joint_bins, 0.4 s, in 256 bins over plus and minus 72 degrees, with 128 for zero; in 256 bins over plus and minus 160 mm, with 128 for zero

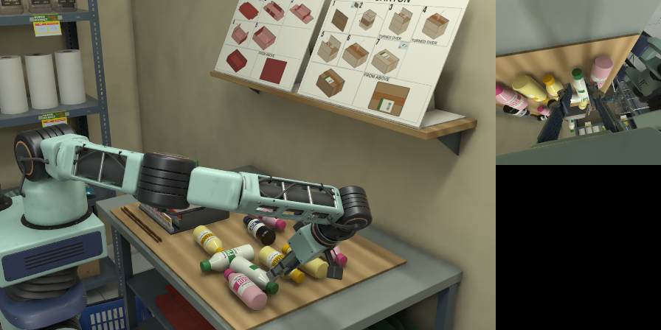R joints 78 84 69 65 -39 93 61, 428 -292 84, -9 64 -76, -99 -14 0, 32. Torso joints 438. Base. Camera -231 -1136 726, 53 78 -34, 83 -56 -1

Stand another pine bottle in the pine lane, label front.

128 128 128 128 128 128 128 60 128 128 128 128
